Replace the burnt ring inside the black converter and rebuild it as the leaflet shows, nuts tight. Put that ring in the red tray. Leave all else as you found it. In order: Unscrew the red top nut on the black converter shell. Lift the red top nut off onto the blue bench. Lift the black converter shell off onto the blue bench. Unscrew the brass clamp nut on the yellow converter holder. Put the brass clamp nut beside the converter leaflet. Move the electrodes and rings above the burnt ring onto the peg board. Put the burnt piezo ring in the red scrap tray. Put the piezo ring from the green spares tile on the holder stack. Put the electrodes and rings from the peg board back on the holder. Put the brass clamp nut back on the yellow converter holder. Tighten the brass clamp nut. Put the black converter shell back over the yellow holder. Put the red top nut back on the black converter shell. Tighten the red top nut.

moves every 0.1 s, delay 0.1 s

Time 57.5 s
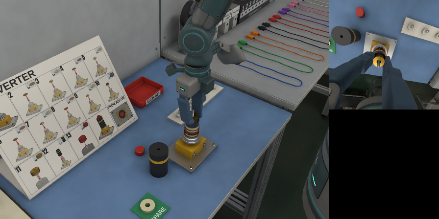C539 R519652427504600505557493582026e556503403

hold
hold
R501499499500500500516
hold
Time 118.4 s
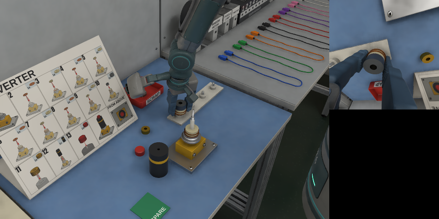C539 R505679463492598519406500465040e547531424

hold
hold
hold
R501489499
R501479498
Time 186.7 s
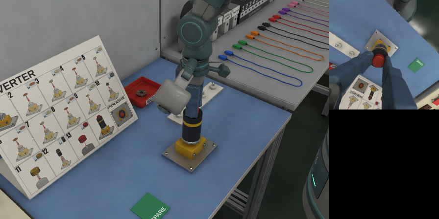C539 R515645421501600499449500414028e559499400

R495499504501559501500
R497499505501559501500
R498499506501558501500
R500499506501558500500
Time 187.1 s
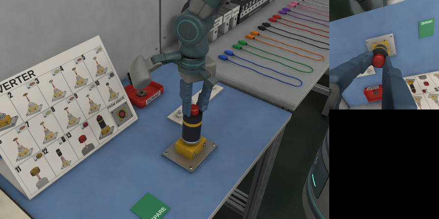C539 R514645423500600499401500485028e559499401

R501499506501558500500
R503499506501558500500
R505499505501558500500
R506499504501558500500
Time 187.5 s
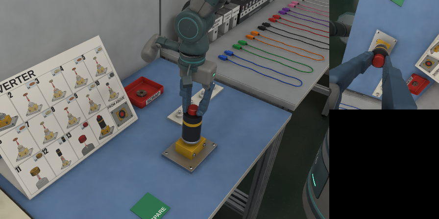C539 R514645426499600499426500567028e560500403

R507499503500558500500
R508499501500559500500
R508499500500559499500
R506499499500545499500
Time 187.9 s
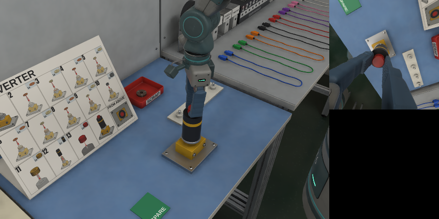C539 R517646427499600500506500600028e561499404

R504499499500521499500
hold
R501499499
hold
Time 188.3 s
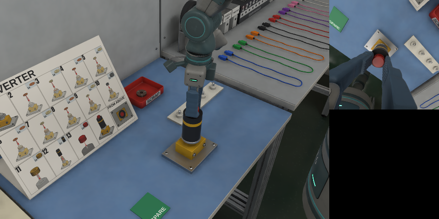C539 R518646427500600500524500597028e561499403

R501499499500500500516
hold
hold
hold
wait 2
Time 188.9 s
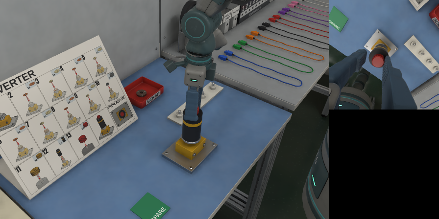C539 R518646427500600500524500597044e561499404

R499498500500487500500
R496498501500463500500
R493498500500447500500
R492499498500442500500
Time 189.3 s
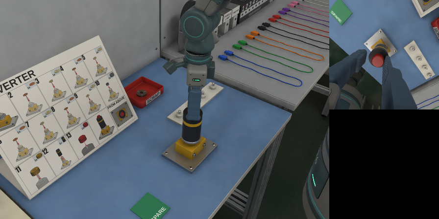C539 R517645428500600500488500599044e560499404

R493499496501442500500
R494499494500442500500
R496498492500442501500
R497498491500442501500
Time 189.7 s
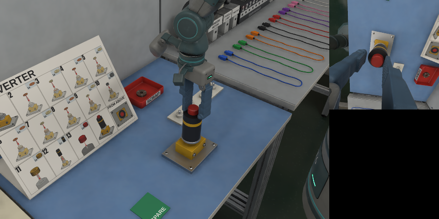C539 R513645426501600500416501554044e559500402

R499499491500442500500
R501499491500442500500
R503499491500442500500
R505499491500442500500
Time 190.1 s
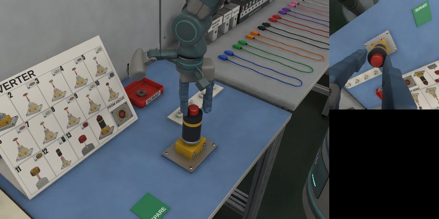C539 R513645422500600500405500469044e559499400

R506499493499441500500
R508499494499442500500
R509499496500442500500
R509499498500442500500
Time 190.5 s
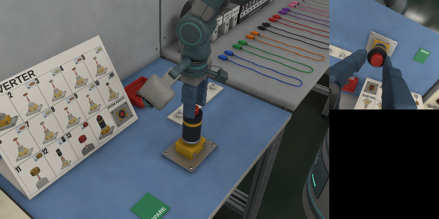C539 R515645419499600500464500407044e560498399

R510499500500442499500
R510499502500442499500
R509498503500442499500
R508498504500442500500
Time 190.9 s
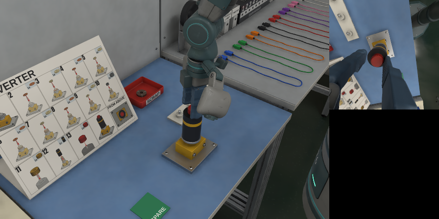C539 R519645420500600500550500413044e561497400

R506499506500442500500
R505499508501442500500
R503499508501441499500
R501499508501441499500
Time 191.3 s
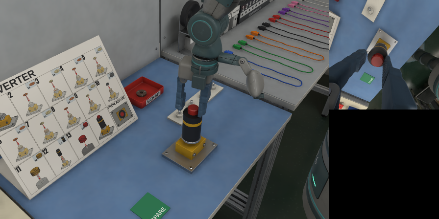C539 R521645423499600499599501484044e562497402

R498499507501442500500
R496499506501442500500
R496499504501455500474
R498499501500479500500
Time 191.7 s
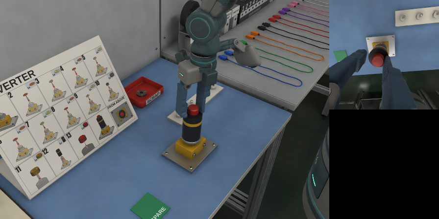C539 R520645426500600500576500565044e562498403

hold
hold
hold
hold
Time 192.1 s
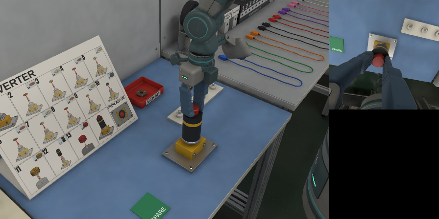C539 R520645426500600500569500572028e562498403

R502499498500513501500
R503499496500537501500
R504499493500553501500
R503499492500557500500
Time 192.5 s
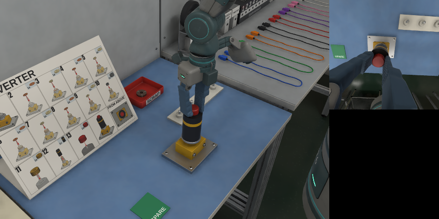C539 R520645425500600500591500542028e562497402

R501499492499558500500
R500499492499559501500
R498499492499558501500
R497499493499558502500
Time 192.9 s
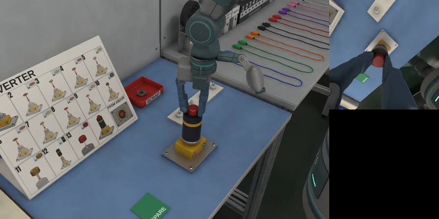C539 R520646422501600501590499457028e561497400

R495499494499558502500
R495499495500558502500
R494499497500558502500
R494499498500558502500
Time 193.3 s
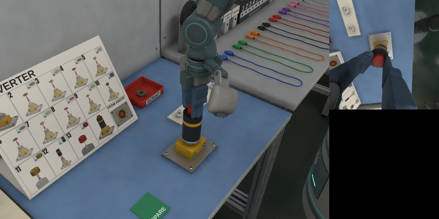C539 R518646420501600500524500403028e560498400

R494499500500558502500
R494499501500558501500
R495498503501559501500
R496498504501559501500
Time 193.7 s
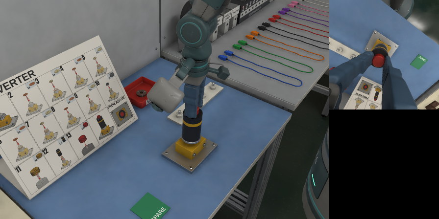C539 R515646421501600499440500420028e559499400

R497498505501558501500
R498498505501558501500
R500498506501558501500
R502498506501558500500
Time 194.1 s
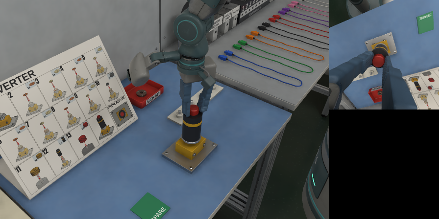C539 R513646424500600499400500496028e559500402

R503498505501559500500
R504498505501559500500
R506498504501558500500
R507498503501558500500
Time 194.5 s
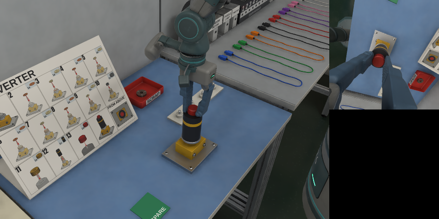C539 R515646426500600499434500575028e560500403

R507498501500558500500
R508499500500558500500
R506499499500545500500
R503498499500522499500
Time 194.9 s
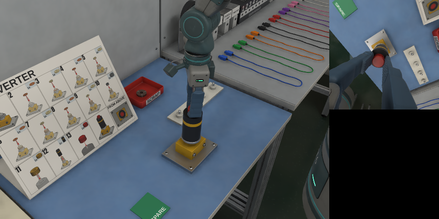C539 R518646427499600500514500599028e561499404

hold
hold
hold
R500498499500500500516
hold
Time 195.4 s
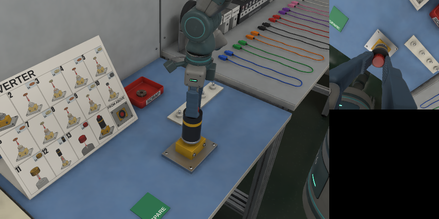C539 R518646427500600500524500597028e561499404

hold
R501498499
hold
hold
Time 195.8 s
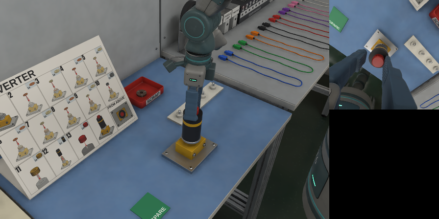C539 R518646427500600500524500597044e561499404

R499499499500487500500
R496499501500463500500
R493499501500447500500
R492499498500442500500
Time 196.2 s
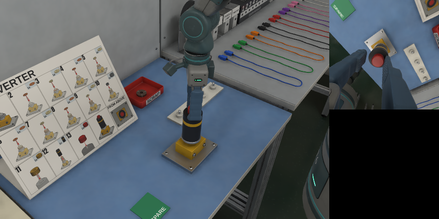C539 R516646428500600499477501597044e560500404

R493498495501441501500
R495498493500441501500
R496498492500442500500
R497499492500442500500
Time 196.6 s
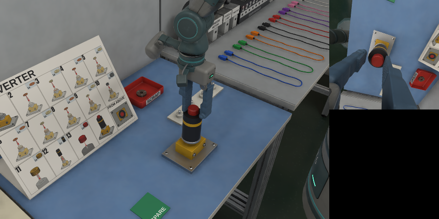C539 R513645425500600500410500544044e559500402

R499499491500442500500
R501499491500442500500
R503499491500442500500
R505499491499442500500
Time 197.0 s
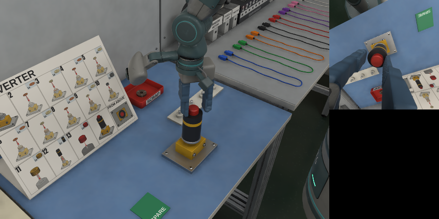C539 R513646422500600501409501458044e558499400

R506499493499442500500
R507499495500442500500
R509499496500442500500
R510499497500442500500
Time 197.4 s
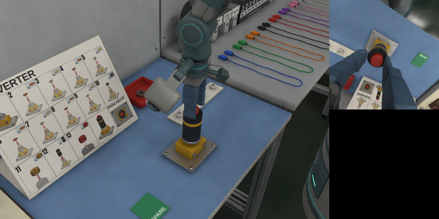C539 R516646419500600500475500403044e560498399

R510499499500442499500
R509499502500442499500
R508499504500442499500
R508499505500442499500
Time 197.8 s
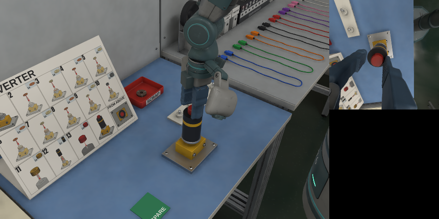C539 R519646420500600500559500419044e561497400

R507498506500442500500
R505498507500442500500
R503499508501442500500
R501499508501441499500
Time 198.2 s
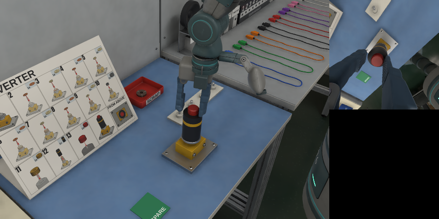C539 R521645423499600500600501495044e562497402

R499499507501442499500
R496499506501442500500
R496499504501455500474
R498499501500479500500
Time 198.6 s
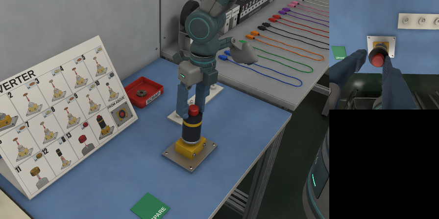C539 R520646426500600500572500569044e562498403

R500499499500495500500
hold
hold
hold
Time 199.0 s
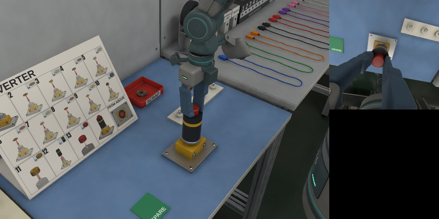C539 R520646426501600500569500572029e562498403

R502499498500514501500
R503499495500537501500
R504499493500553501500
R503499492499558501500
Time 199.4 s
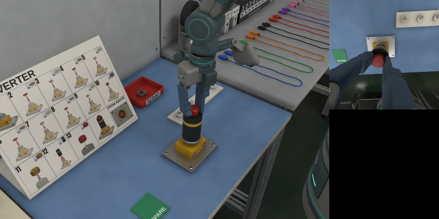C539 R520646425500600501595499532029e562498402

R501499492499558501500
R499499492499558501500
R498499492499558502500
R497499493499558502500
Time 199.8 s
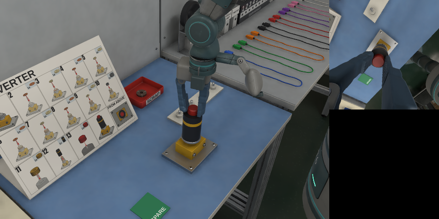C539 R520646422501600501585499447029e561497400

R495499494499558502500
R494499495500558502500
R494499497500558502500
R493499498500558502500
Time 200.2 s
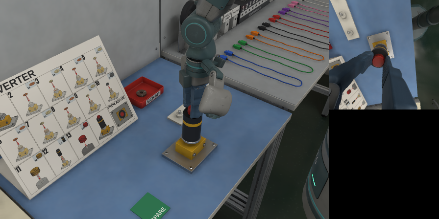C539 R517646420501600500513499401029e560498400

R494499500501558501500
R494499501501558501500
R495499503501558501500
R496499504501558501500
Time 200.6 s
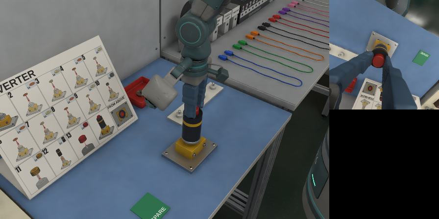C539 R515646421501600499431500427029e559499400

R497499505501558501500
R498499506501558500500
R500499506501558500500
R502499506501559500500
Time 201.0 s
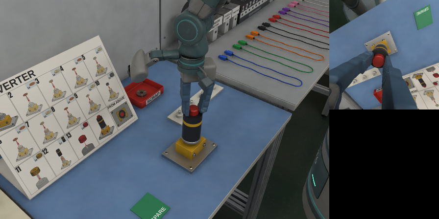C539 R513646424500600499400500507028e559500402

R503499506501559500500
R504499505501558500500
R506499504501558500500
R507499503500558500500
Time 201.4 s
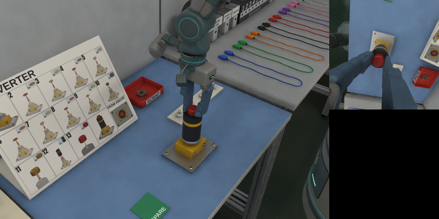C539 R515646427499600499443500582028e560500403

R507499501500558500500
R508499500500558499500
R506499499500545499500
R503499499500522499500
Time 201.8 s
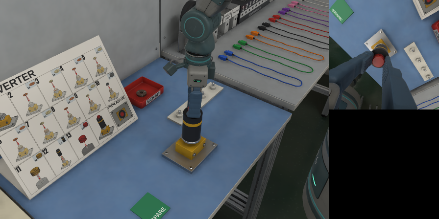C539 R518646427499600500519500598028e561499404

hold
hold
R501499499500500500516
hold
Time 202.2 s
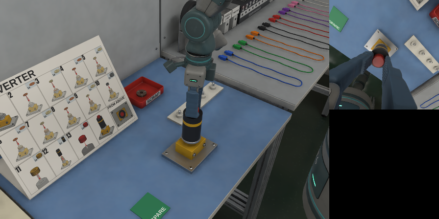C539 R518646427500600500524500597029e561499404

hold
hold
R500499499500496500500
R497499501502475500500
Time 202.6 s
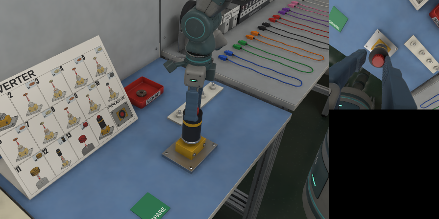C539 R518646427500600500522500598045e561499404

R494499502504453500500
R493498499503443500500
R492498497501442500500
R493498495500442501500
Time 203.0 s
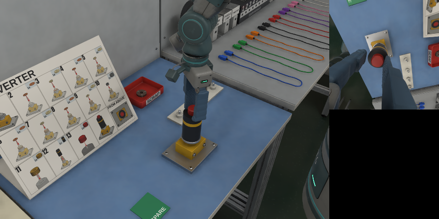C539 R515646427499600503447497585045e560499402

R494499493500442501500
R496499491500442501500
R498499490500441500500
R501499490500441500500
